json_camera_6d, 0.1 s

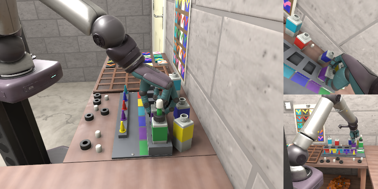R 45 40 535, 4 94 35, 100 -4 -1, 30, tips 15 23 124, 23 68 126, 7 68 124, -10 43 57, -22 41 51. Base. Camera 370, -4 -88 -47
{"arm": {"position": [0.045, 0.040, 0.535], "rotation": [0.000, -0.348, 0.938, 0.999, -0.040, -0.014], "gripper": 0.030, "thumb": [0.015, 0.023, 0.124], "index": [0.023, 0.068, 0.126], "middle": [0.007, 0.068, 0.124], "ring": [-0.010, 0.043, 0.057], "little": [-0.022, 0.041, 0.051]}, "base": [0.000, 0.000, 0.000]}

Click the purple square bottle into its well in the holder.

{"arm": {"position": [0.044, 0.057, 0.545], "rotation": [-0.001, -0.349, 0.937, 0.999, -0.039, -0.013], "gripper": 0.015, "thumb": [0.020, 0.063, 0.107], "index": [0.021, 0.044, 0.118], "middle": [0.006, 0.050, 0.117], "ring": [-0.011, 0.043, 0.056], "little": [-0.021, 0.041, 0.052]}, "base": [0.000, 0.000, 0.000]}
